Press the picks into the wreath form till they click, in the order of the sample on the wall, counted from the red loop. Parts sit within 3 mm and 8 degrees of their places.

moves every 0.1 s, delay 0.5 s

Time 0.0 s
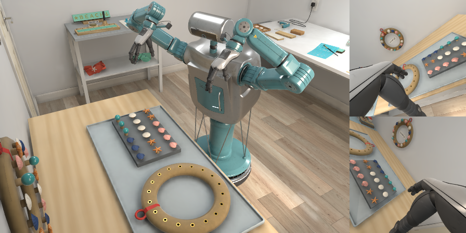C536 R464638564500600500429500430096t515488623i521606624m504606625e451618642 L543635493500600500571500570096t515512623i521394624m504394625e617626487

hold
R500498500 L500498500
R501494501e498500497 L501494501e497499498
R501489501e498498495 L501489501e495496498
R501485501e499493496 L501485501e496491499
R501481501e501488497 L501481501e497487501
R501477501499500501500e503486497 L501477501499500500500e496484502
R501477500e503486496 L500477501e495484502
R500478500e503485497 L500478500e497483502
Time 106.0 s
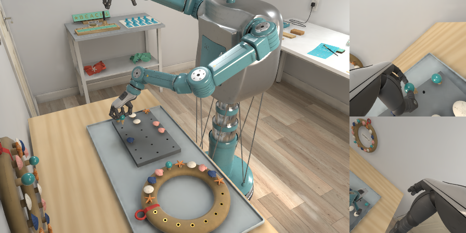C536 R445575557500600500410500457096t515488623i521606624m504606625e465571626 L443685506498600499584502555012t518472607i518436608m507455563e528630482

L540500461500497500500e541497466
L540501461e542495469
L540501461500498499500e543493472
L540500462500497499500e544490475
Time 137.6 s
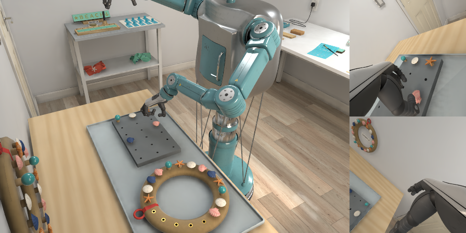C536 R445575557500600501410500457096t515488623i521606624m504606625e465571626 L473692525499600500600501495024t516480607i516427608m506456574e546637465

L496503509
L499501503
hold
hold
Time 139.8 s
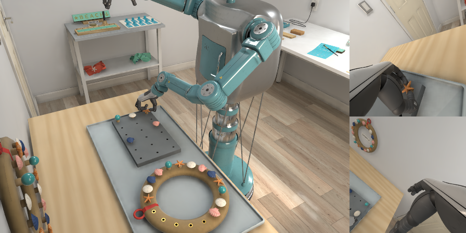C536 R445575557500600500410500457096t515488623i521606624m504606625e465571626 L466700541498600501600502491011t517472606i518436608m507456574e537643482

Lt500498498i500502498m500500499
Lt501495498i501505497m500500497
Lt501494497i502506496
L500498500i501506497m500500497
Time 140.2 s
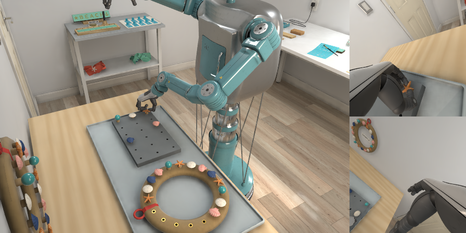C536 R445575557500600500410500457096t515488623i521606624m504606625e465571626 L466700541498600501600502491006t517469607i518441608m507456574e537642482

L500496500t500493497i501508497m500500497
L500492500m500500497
L500489500t500494497m500500497
L500485500m500500497
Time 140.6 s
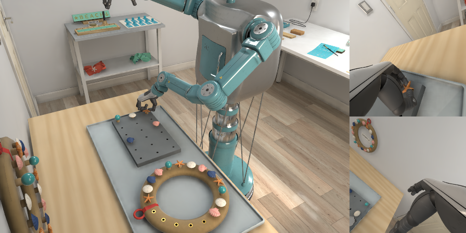C536 R445575557500600500410500457096t515488623i521606624m504606625e465571626 L466700541498600501600502491004t518468606i519442607m507456572e537642482

L500483500e495491496
L500489500m500500497
hold
Lm500500497
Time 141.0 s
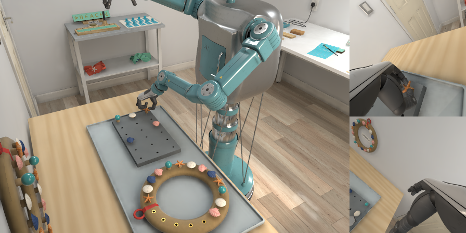C536 R445575557500600500410500457096t515488623i521606624m504606625e465571626 L466696541498600501600502491003t518467607i518442608m507456568e537642481

hold
L500499500
L501491498500499500500
L503485493500497500500
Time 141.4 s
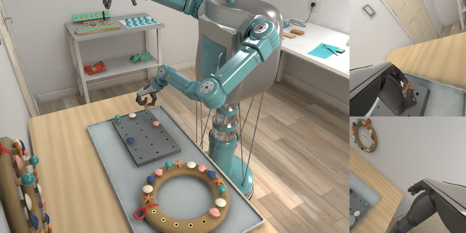C536 R445575557500600500410500457096t515488623i521606624m504606625e465571626 L466692541498600500600502491003t518467607i518442608m507456565e535639480

L508487480500493500500
L512494466500490499500
L516499455500488499500e521498472
L519500450500486499500e525497469
L520500448500485499500e528497471
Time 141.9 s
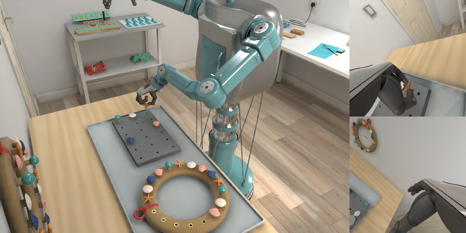C536 R445575557500600500410500457096t515488623i521606624m504606625e465571626 L466689540498600500600502493003t518467607i518442608m507456563e535638478

L520500448500485499500e530496473
L519500448500485499500e530494475
L520501448500485499500e530493477
L520500448500485499500e531492479
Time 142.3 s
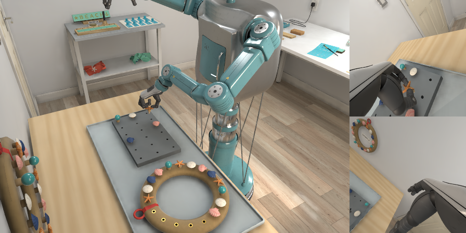C536 R445575557500600500410500457096t515488623i521606624m504606625e465571626 L473688522499600500599501510003t518467607i518442608m507456563e544638467

L519500448500485499500e530490481
L519500448500485499500e529489483
L520500448500485499500e529488484
L520500448500485499500e528488486
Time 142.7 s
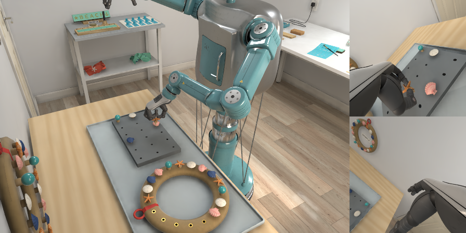C536 R445575557500600500410500457096t515488623i521606624m504606625e465571626 L481688499500600501595500533003t518467607i518442608m507456563e558635455

L519500448500485499500e526487488
L519500447500485499500e525487490
L520500447499485499500e523487492
L520500448499485499500e521487493
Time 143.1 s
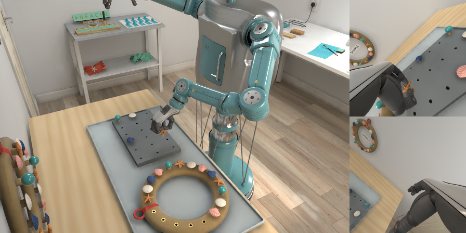C536 R445575557500600500410500457096t515488623i521606624m504606625e465571626 L490687476501600501585498553003t518467607i518442608m507456563e571630447

L520500448500485499500e518488494
L519500448500485499500e516489495
L519500448500485500500e514490497
L519500448500485500500e511491498
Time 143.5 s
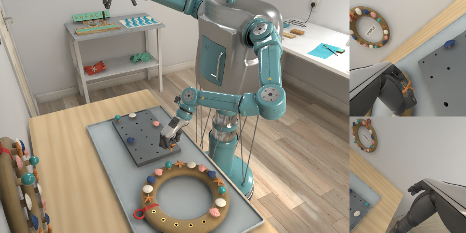C536 R445575557500600500410500457096t515488623i521606624m504606625e465571626 L498687453502600502571497571003t518467607i518442608m507456563e582625442

L520500448500485499500e508492498
L520500448500485499500
L520500447499485499500
L520500448499485499500
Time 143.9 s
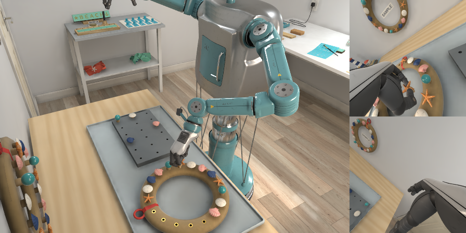C536 R445575557500600500410500457096t515488623i521606624m504606625e465571626 L506687430502600503553497585003t518467607i518442608m507456563e589620440

L519500449500485499500
L517501454500486500500
L514504462499488500500
L510509474499492500500
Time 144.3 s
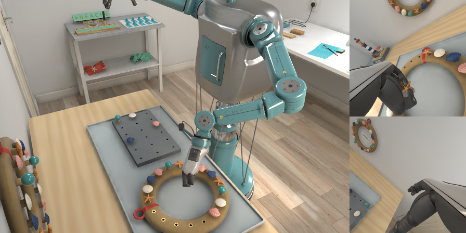C536 R445575557500600500410500457096t515488623i521606624m504606625e465571626 L515688407503600503532496595003t518467607i518442608m507456563e592617440

L506512485499495499500
L503509494
hold
L500500500
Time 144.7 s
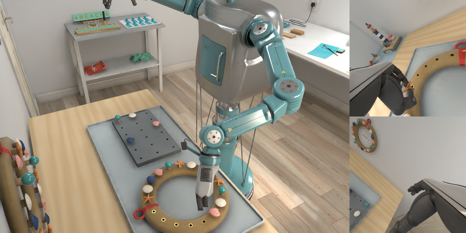C536 R445575557500600500410500457096t515488623i521606624m504606625e465571626 L522688388503600505512495599003t518467607i518442608m507456563e588618440

hold
L499500500
L496502499
L494504498
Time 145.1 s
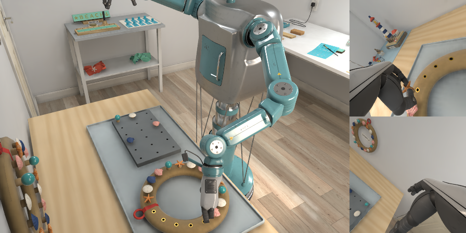C536 R445575557500600500410500457096t515488623i521606624m504606625e465571626 L524692384503600504507496600003t518467607i518442608m507456563e586620440

L495504499
L498504499
L499507500
L500509500
L501510500
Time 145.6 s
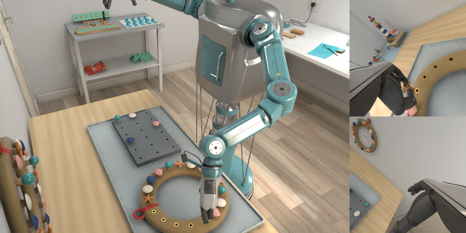C536 R445575557500600500410500457096t515488623i521606624m504606625e465571626 L522693383503600504507496600003t518467607i518442608m507456563e584621441

L501510500501500501500t499493495i501507497m500499499
L501512501
L501512502500500500500
L501510502
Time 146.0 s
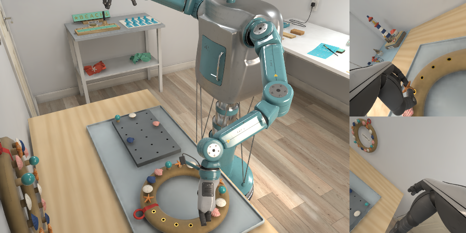C536 R445575557500600500410500457096t515488623i521606624m504606625e465571626 L522695383503600504507496600003t518467607i518442608m507456563e582623442

hold
hold
L501504501t500496498i501505499
L500501500t500499500i500502500e499496498
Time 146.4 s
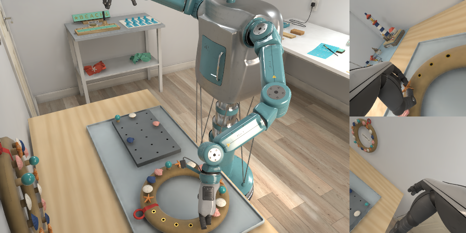C536 R445575558500600500410500457096t515488623i521606624m504606625e465571626 L522699383502600504507496600003t517466606i518442607m507455562e581624442

L500500500t500501500i500500499
Lt500502500i500499500
Lt500503500i500499499
L500500500t500503501i500498500
L500498500t499506501i499493500m500501502
